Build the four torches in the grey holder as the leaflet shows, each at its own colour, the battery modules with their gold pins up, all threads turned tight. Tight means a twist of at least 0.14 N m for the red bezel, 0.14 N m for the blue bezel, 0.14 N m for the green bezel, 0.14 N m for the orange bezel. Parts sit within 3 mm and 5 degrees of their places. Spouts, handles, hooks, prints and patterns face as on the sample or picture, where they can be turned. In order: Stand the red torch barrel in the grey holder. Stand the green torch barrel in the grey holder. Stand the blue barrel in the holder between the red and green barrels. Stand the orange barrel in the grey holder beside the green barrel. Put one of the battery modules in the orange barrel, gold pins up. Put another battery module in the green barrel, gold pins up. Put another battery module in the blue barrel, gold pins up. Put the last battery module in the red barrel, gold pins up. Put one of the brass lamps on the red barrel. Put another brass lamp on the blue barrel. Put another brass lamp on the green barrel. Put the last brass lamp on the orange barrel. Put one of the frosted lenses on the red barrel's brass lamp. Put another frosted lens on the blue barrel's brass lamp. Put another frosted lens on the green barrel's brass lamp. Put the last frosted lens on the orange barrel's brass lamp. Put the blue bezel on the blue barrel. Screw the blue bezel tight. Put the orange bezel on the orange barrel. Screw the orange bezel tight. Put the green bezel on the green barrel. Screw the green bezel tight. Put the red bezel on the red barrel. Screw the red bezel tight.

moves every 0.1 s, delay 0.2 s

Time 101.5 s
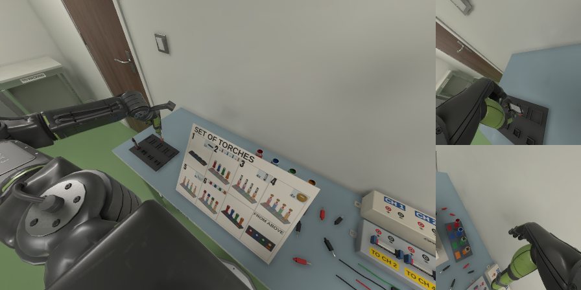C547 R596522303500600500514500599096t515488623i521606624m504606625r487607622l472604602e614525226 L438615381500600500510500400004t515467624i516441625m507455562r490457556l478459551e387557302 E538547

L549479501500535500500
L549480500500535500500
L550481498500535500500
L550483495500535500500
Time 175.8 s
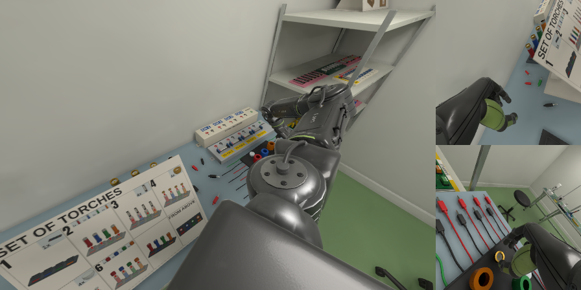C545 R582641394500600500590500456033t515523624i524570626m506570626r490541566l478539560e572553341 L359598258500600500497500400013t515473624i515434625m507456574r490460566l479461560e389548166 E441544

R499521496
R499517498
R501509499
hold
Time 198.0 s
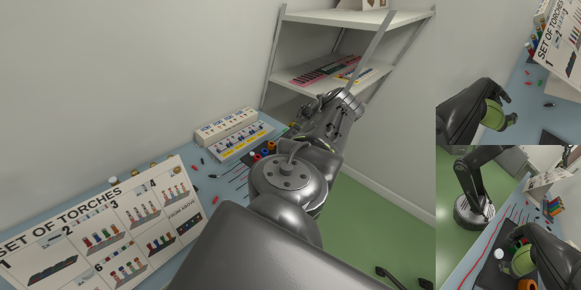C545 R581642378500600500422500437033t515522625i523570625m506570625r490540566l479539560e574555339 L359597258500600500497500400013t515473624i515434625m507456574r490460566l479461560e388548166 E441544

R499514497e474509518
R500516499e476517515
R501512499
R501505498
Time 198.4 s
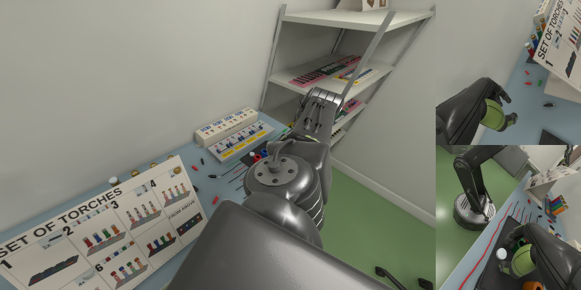C545 R580648378500600500422500437033t515522625i523570625m506570625r490540566l479539560e566557345 L359598258500600500497500400013t515473624i515434625m507456574r490460566l479461560e388548166 E441544

hold
hold
Rt501500500
Rt501506500i500495500m500495500
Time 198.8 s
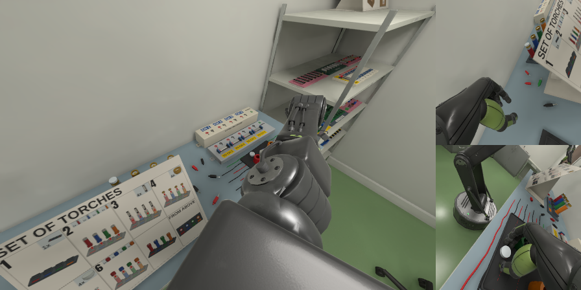C545 R580651378500600500423500437033t514522625i523570625m506570625r490540566l479539560e562562347 L359598258500600500497500400013t515473624i515434625m507456574r490460566l479461560e389548166 E441544

hold
Rt501506500i500495500m500495500
Rt500504499m500498499
Rt501514496i499493498m500494498r500501498l500501498
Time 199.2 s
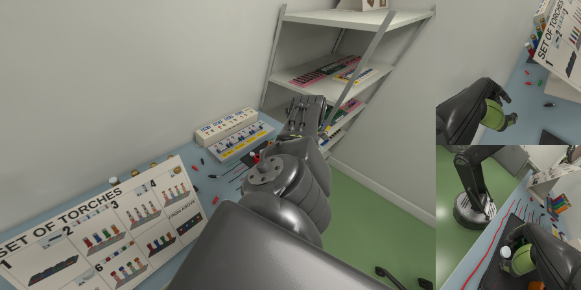C545 R580651378500600500423500437024t515527625i523566626m506566625r490540566l479539560e562562347 L359598258500600500497500400013t515473624i515434625m507456574r490460566l479461560e389548166 E441544

Rt502522492i499489496m500490496r500500497l501500497
R500496499t502523492i499488496m499489496r500500497l501501497
R500491499t502520493m499490496r500500497l501501497
R500486498t502519494m500492497r500500497
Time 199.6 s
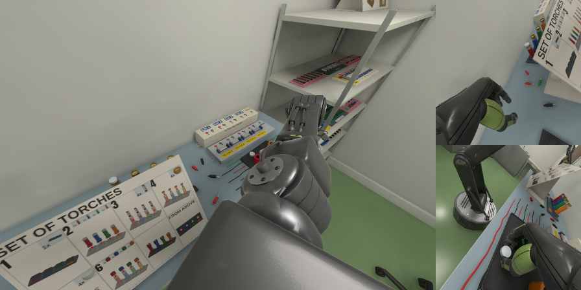C545 R580651378500600500423500437018t515531623i524564625m506563624r490540564l479539557e562562347 L359598258500600500497500400013t515473624i515434625m507456574r490460566l479461560e388548166 E441544

R500481498t502517495m500494498r500500497l500500498e513480493 Le501500501
R500483498t502515495i498490497r500500497l500500498e509484495 Le501500501
R500491498t502513496i498492498m500495498l500500498
R499498499t502512497m500496498r500501497l500501498
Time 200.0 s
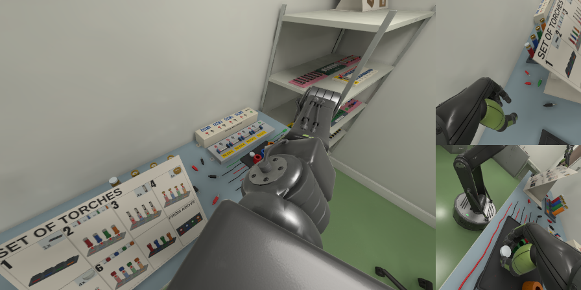C545 R580646378500600500422500437017t515531624i525564625m506562624r490540560l479540554e566556345 L359598258500600500497500400013t515473624i515434625m507456574r490460566l479461560e388549166 E441544

Rt502510497i498492498l500501498
Ri498492498m500497499
R498493498t501509498i499493498r500501499l500501499
R495482496i499493498
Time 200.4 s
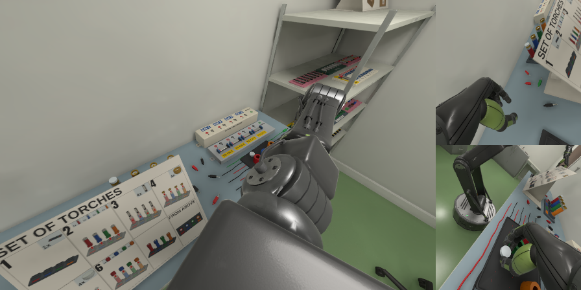C545 R580645378500600500422500437018t515530624i524564625m506562624r490541557l478541551e567554344 L359598258500600500497500400013t515473624i515434625m507456574r490460566l479461560e388548166 E441544

R484476493500500500500r500502499
R467475489500499500500
R452478486500498500500
R443484485
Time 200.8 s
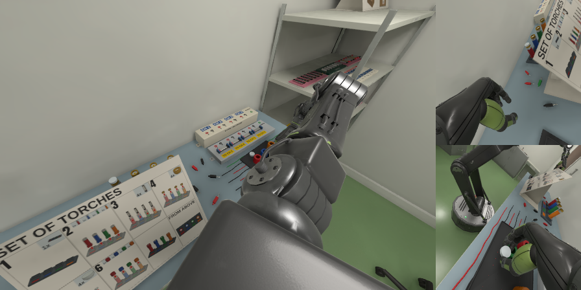C545 R574637376500600500422500437018t515530624i524564625m506562624r490543556l478542551e572546340 L359598258500600500497500400013t515473624i515434625m507456574r490460566l479461560e388548166 E441544

R439489485500499500500t501509498i498494498m501498499
R439490485t501508498
R440489486499499501500
R441488487t501509497
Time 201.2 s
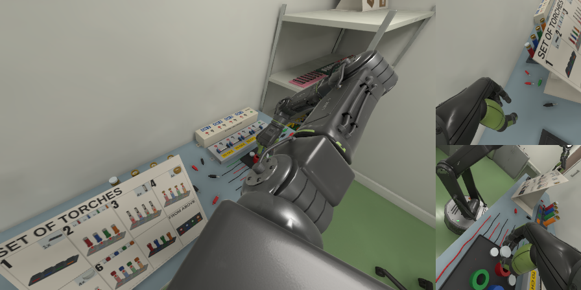C544 R549631371501600501424501435019t515530624i524564625m506563624r490543556l478542551e575534335 L359598258500600500497500400013t515473624i515434625m507456574r490460566l479461560e389548167 E441544

R441489486t501510497i499493498m500497499
R441489486500500500500t501511497
R440490486t501513497i499492498m500496499
R440491486t501514496m500495498e490516513
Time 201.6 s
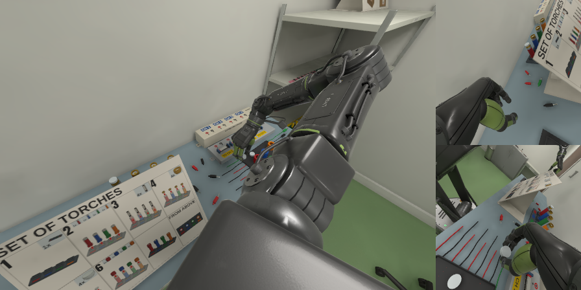C545 R523627366500600500424500435018t515530624i523564625m506563624r490543556l478542551e573532336 L359598258500600500497500400013t515473624i515434625m507456574r490460566l479461560e389548166 E441544

R440491486t501513496e488522515
R440490486t501511496e485529517
R442490486501500500500t501510497m500496498
R441490486m500497499
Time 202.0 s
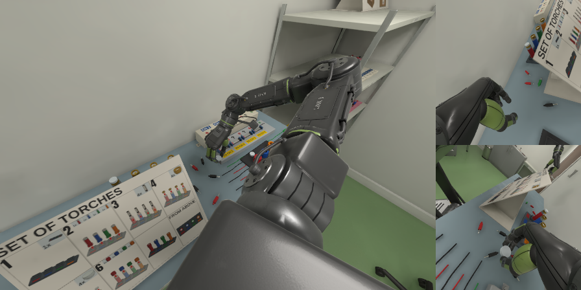C545 R496623360500600500424500435018t515531624i524565625m506563624r490543556l478542551e568539342 L359598258500600500497500400013t515473624i515434625m507456574r490460566l479461560e389548166 E441544

R441490486t501512497m500496499
R440490486t502513497
R441491486i498491497e453546513
R440492485501501500500i498492497
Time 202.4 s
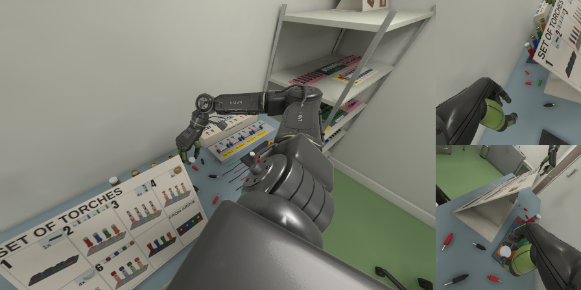C545 R469619354500600500424500435018t515530624i524564625m506563624r490543556l478542551e558558350 L359598258500600500497500400013t515473624i515434625m507456574r490460566l479461560e389548166 E441544

R440492485t501511497i499493498
R440493485500501501500t501510497m500497499
R442495486500502501500
R445497487
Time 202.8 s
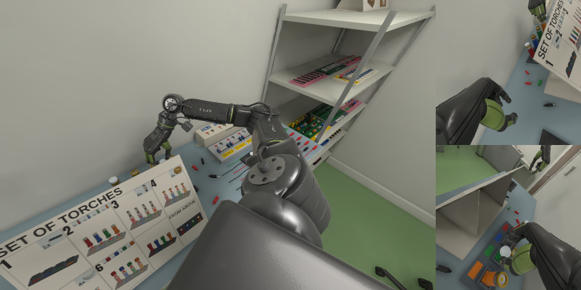C545 R442616349500600500424500436018t515530624i524564625m506563625r490543556l478542551e535575354 L359598258500600500497500400013t515473624i515434625m507456574r490460566l479461560e389548166 E441544

R455501489t501509498
R471507492501501501500
R487508496
hold
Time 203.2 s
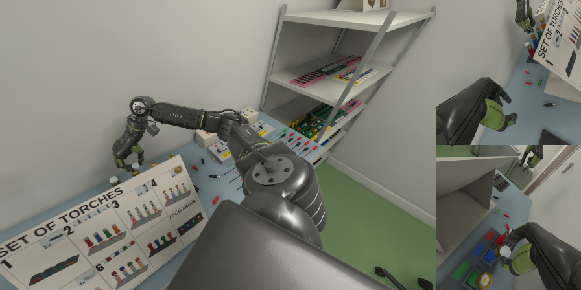C545 R421616344501600500423500437018t515530624i524564625m506563625r490543556l478542551e512580353 L360598258500600500497500400013t515473624i515434625m507456574r490460566l479461560e390548166 E441544

hold
R502500499t501509498
R501500499
hold
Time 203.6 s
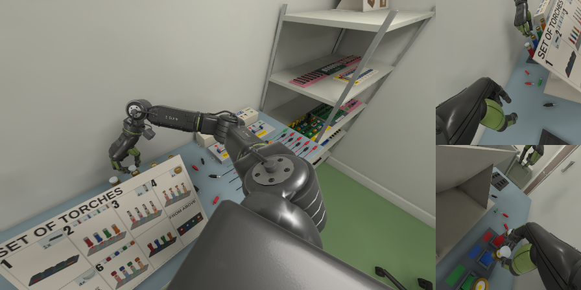C545 R418618343500600500422500437018t515530624i524564625m506563625r490543556l478542551e509581352 L360597258500600500497500400013t515473624i515434625m507456574r490460566l479461560e389548166 E441544

Rt501508498i499494499m500498499
R501499500
hold
Rt501507498i498495498
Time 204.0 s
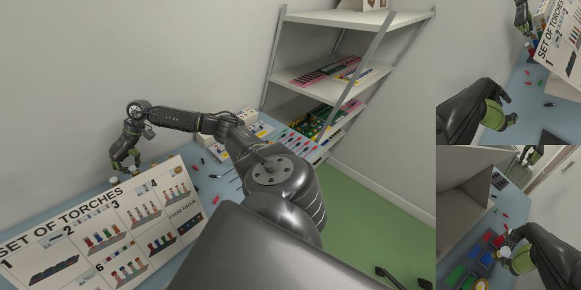C545 R418618343500600500422500437019t515530624i524564625m506563624r490543556l478542551e509582352 L360598258500600500497500400013t515473624i515434625m507456574r490460566l479461560e390548166 E441544

Rt501506498m500499499
hold
R501500499t501509498i499494498m500498499
R502503499t502514497i499492498m500495499
